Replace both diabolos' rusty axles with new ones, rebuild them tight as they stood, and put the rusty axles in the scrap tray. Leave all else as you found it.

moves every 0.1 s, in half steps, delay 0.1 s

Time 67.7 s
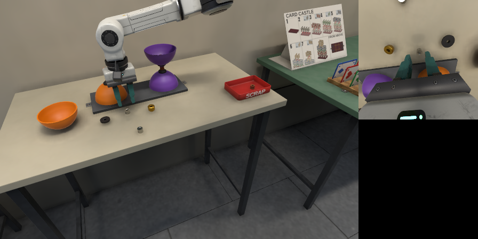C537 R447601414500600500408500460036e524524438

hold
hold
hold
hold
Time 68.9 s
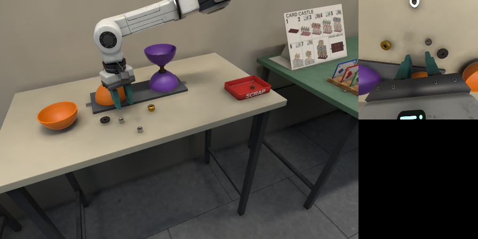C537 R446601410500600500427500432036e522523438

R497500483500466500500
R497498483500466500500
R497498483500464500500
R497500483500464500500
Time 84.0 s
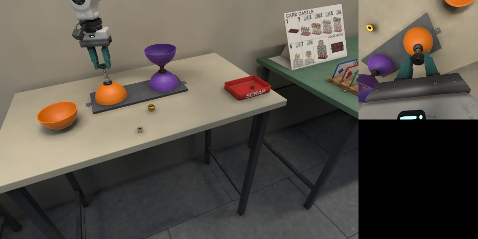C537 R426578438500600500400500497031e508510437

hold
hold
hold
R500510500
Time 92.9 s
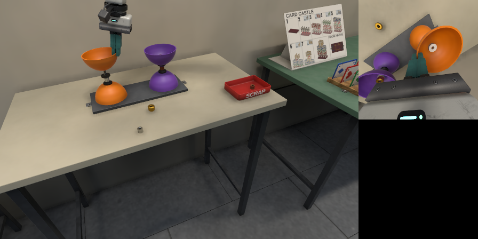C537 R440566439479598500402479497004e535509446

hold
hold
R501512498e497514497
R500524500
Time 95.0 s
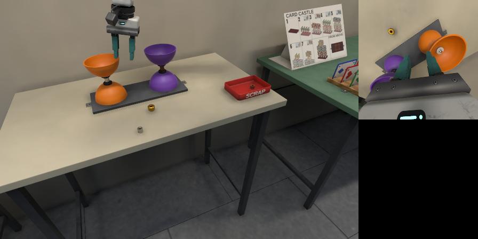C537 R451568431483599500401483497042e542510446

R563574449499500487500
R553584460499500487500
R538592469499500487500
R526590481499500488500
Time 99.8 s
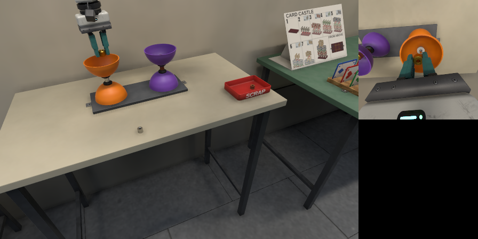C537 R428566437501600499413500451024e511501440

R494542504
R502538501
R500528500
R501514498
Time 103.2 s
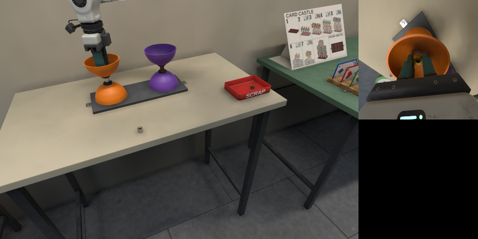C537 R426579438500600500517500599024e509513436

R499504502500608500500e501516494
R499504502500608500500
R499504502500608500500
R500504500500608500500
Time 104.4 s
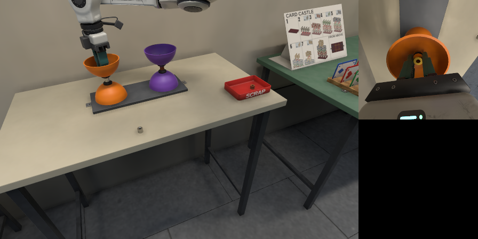C537 R426580438500600500556500417024e509521433

R501504503500564500509
hold
hold
hold
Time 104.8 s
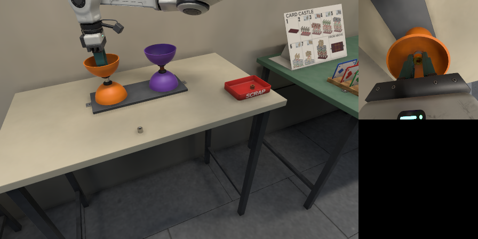C537 R426580438500600500513500401024e509522432

hold
hold
hold
R501498498500456500500
R501498498500410500500
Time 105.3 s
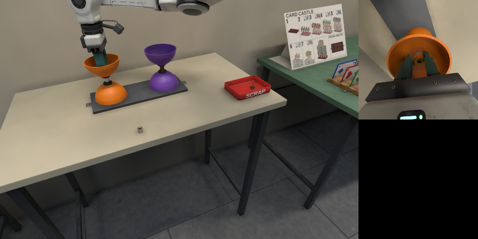C537 R426580439500600500512500401033e509522432

R500500500500390500500
R500500500500390500500
R500498500500390500500
R501498498500388500500
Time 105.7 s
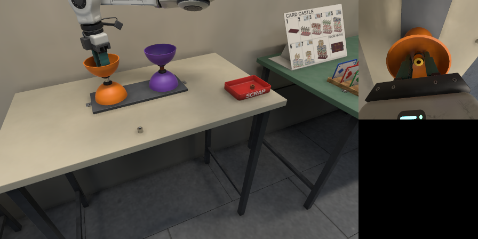C537 R426580439500600500575500434033e509519434

R500498500500388500500e501492503
R499500497500390500500
R501500498500390500500
R500498500500388500500
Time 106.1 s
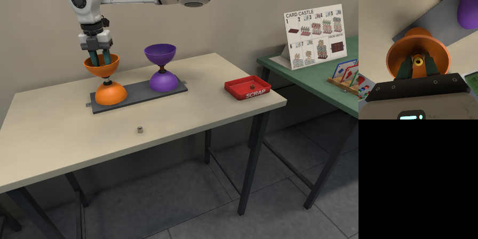C537 R426580438500600500599500511033e509517434

R500498500500388500500
R500500500500390500500
R500500500498390499500
R500498500500390500500
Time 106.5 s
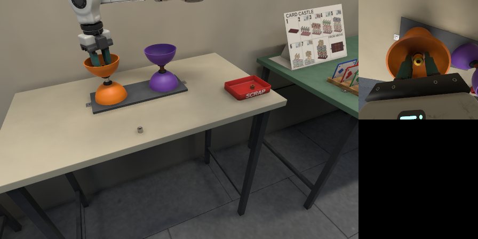C537 R426580438500600501559500581033e509514435

R501498498500390500500e504496502
R501498498500388500500
R500500500500388500500
R500500500500390500500
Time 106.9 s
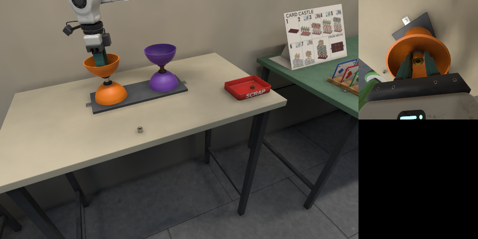C537 R426580438500600500481500598033e508513436

R500498500500390500500
R500498500500390500500
R501500498498388499500
R501500498498388499500
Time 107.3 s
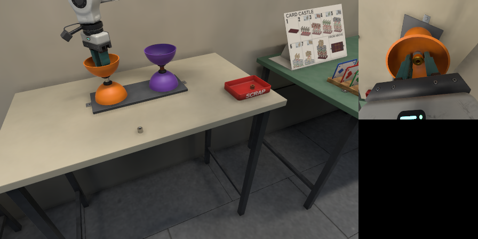C537 R426580438500600501415500553033e508510436

R500498500500390500500
R500498500500390500500e500498500
R500498500500390500500
R501500498500390500500
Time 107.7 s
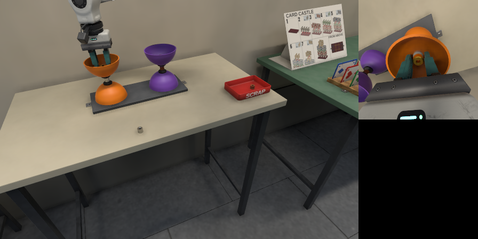C537 R426580438500600500403500474033e508509437

R500498500500388500500
R500500500500396500500
R500500500500434500500
R501498498
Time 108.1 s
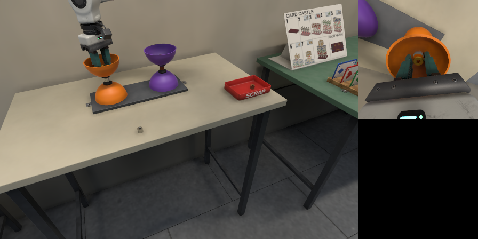C537 R426580438500600500452500412033e508508437

hold
R500498500500500500467
hold
hold
hold
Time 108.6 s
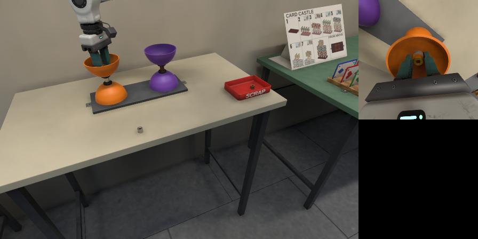C537 R426580438500600500462500408033e508507437

hold
hold
R501500498500508500500
R501500498500546500500
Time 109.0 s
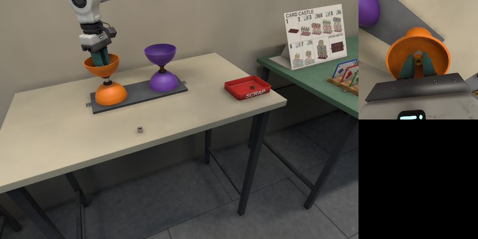C537 R426580438500600500462500408024e508507437

R501500498500588500500
R501500498500608500500e501510498
R500500500500612500500
R500500500500612500500
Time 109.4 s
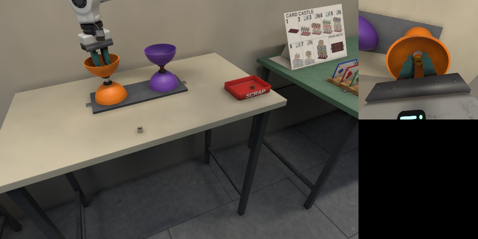C537 R426580438500600500420500441024e508508437

R501500498500612500500
R501500498500612500500
R501500498500612500500e503514497
R501500498500614500500
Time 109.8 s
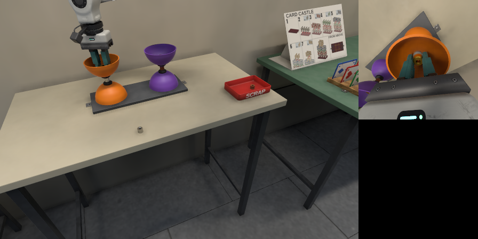C537 R426580438500600500402500519024e508509437

R501500498500614500500
R501500498500612500500
R501500498500612500500
R501500498500612500500
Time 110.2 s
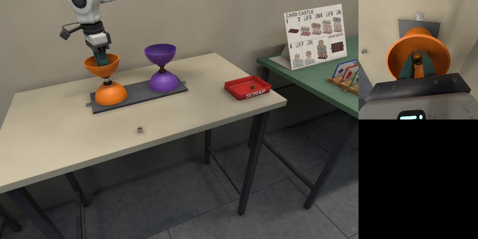C537 R426580438500600500449500586024e508512436

R500500500500612500500
R500500500499612502500
R501500498499612502500e499516497
R501500498500612500500
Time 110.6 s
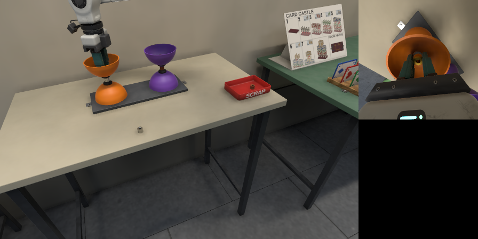C537 R426580438500600500529500596024e509513436

R501500498498612499500
R501500498498612499500
R501500498500614500500
R501500498500614500500
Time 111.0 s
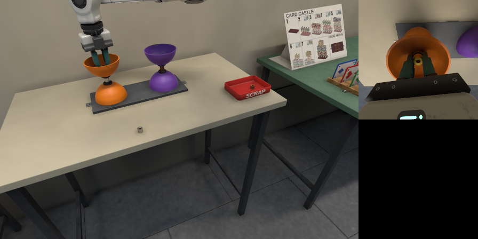C537 R426580438500600500590500543024e509516435

R500500500500612500500e501520492
R500500500500612500500
R501500498500612500500
R501500498500612500500
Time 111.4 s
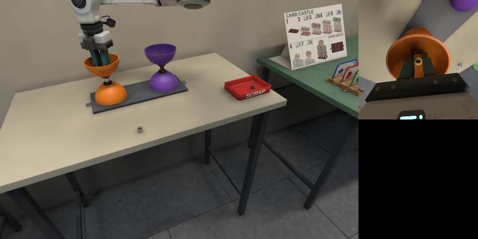C537 R426580438500600500592500461024e509519434

R501500498500612500500
R501500498500612500500
R500500500499604502510
R500500500499566502509
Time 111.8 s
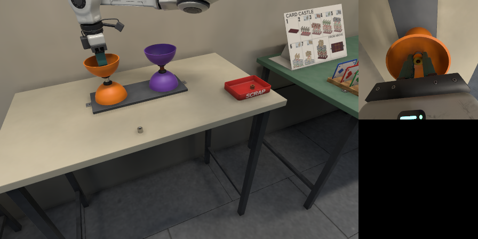C537 R426580438501600500534500406024e509521433

R500500500500526500500
hold
hold
hold
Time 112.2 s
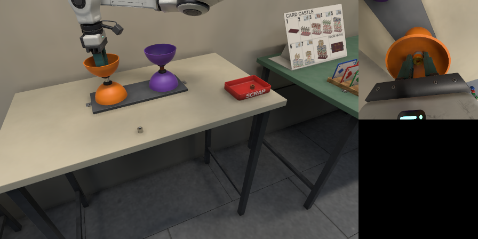C537 R426580438500600500504500400033e509523432

hold
hold
R500500500500452500500
R501500498500406500500
R501498498500390500500
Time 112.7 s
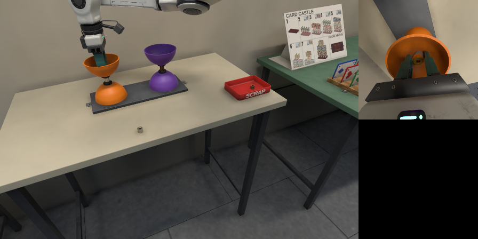C537 R426580438500600500528500404033e509522432

R500498500500388500500
R500498500500388500500
R500500500500388500500
R500500500500388500500e501494503
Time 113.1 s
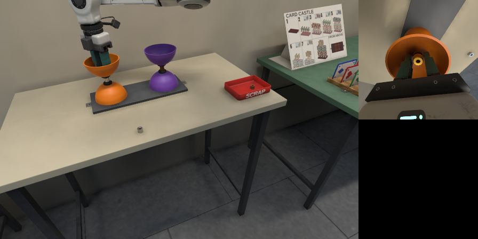C537 R426580438500600500589500455033e509519434

R500498500500388500500
R501500498500386500500
R500498500500386500500
R500498500500388500500
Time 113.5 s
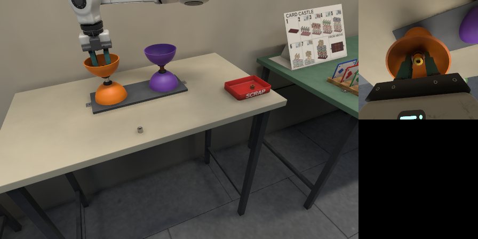C537 R426580438500600500593500537033e509516435

R500498500500388500500
R501500498500388500500
R500500500500388500500
R500498500500388500500
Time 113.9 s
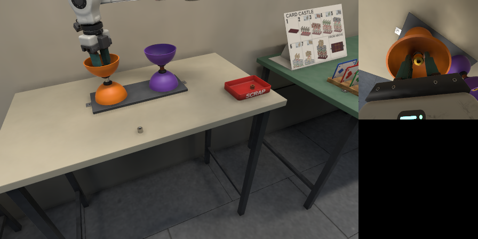C537 R426580438500600500535500594033e508514435

R500500500500388500500e502498501
R501500498500388500500
R501500498498388499500
R500498500498388499500
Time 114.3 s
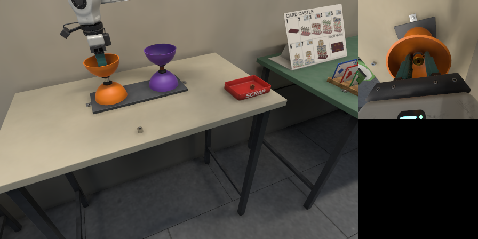C537 R426580438500600500454500589033e508512436

R500498500500388500500
R502498501500386500500
R500500500500386500500
R500500500499388502500
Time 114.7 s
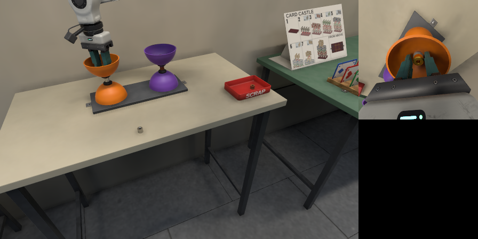C537 R426580438500600500403500526033e508510436

R500500500500388500500
R500498500500388500500e500498500
R501498498500388500500
R503500499500388500500
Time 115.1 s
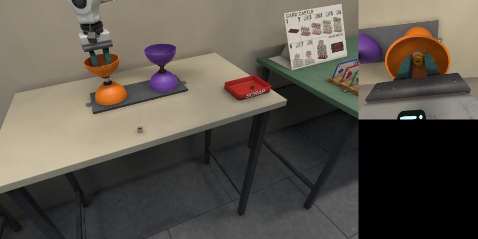C537 R426580438500600500416500446033e508509437

R500500500500396500500
R500500500500434500500
R500498500500474500500
hold
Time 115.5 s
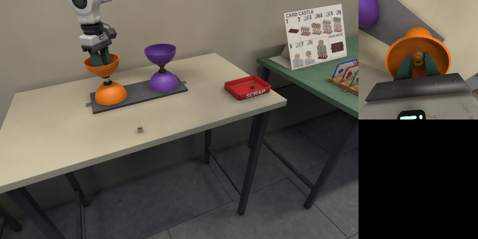C537 R426580438500600500462500408033e508508437

R500498500500500500467
R500500500500502500500
hold
hold
R501498498
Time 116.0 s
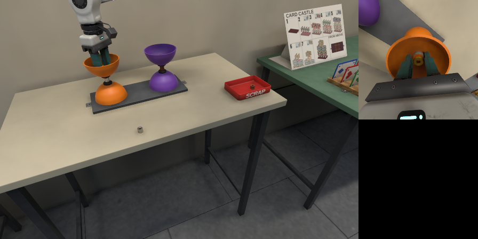C537 R426580438500600500462500407033e508507437

hold
hold
hold
R501498498500508500500
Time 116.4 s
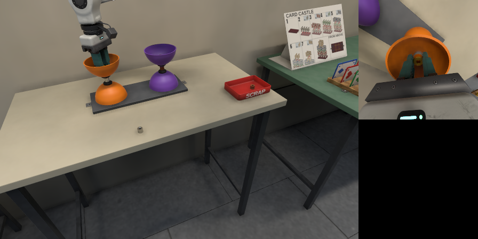C537 R426580438500600500462500407025e508507437

R501498498500546500500
R501498498500588500500
R501498498500608500500
R501498498500612500500e501512498
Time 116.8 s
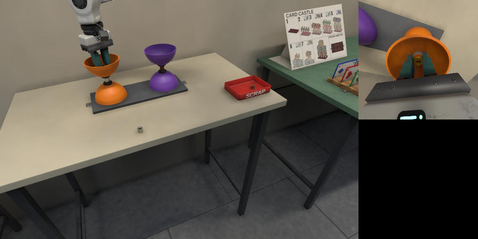C537 R426580438500600500427500432025e508508437

R501498498500614500500
R501498498498614499500
R501498498498614499500
R501498498500612500500
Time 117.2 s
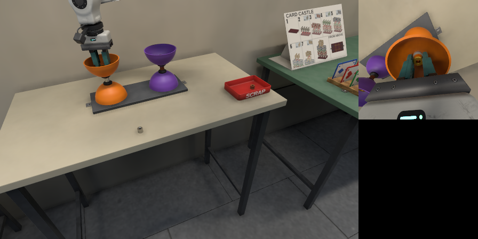C537 R426580438500600500400500508025e508510437

R501498498500612500500
R501498498500612500500
R501498498500614500500e502514496
R501498498500614500500
